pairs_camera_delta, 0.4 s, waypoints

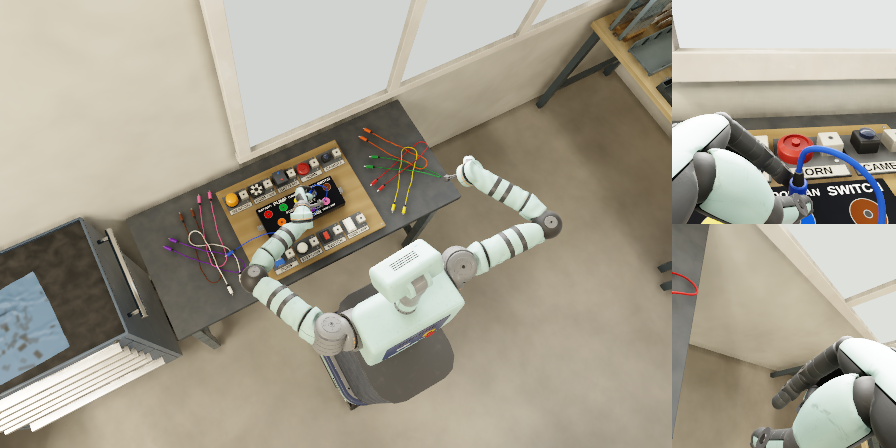R 480 -189 1842, 18 38 91, 20 -92 35, 11, tips 13 23 104, 13 55 105, 5 37 63. L -93 -127 1933, 48 -21 85, 67 72 -20, 1, tips 13 -30 104, 13 -50 107, 5 -38 53. Base. Camera 2694, 7 -33 -94

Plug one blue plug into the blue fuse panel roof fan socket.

R: position x=+0 y=+0 z=+0 rotation rx=+0.1 ry=+0.0 rz=+0.0 grip=-1 thumb thumb_x=+0 thumb_y=+0 thumb_z=+0 index index_x=+0 index_y=+0 index_z=+0 middle middle_x=+0 middle_y=+0 middle_z=+0 | L: position x=+0 y=+4 z=+12 rotation rx=+0.5 ry=+0.0 rz=+0.0 grip=-1 thumb thumb_x=+1 thumb_y=-12 thumb_z=-4 index index_x=+2 index_y=+13 index_z=-4 | base forward=+0 left=+0 turn_left=+0.0
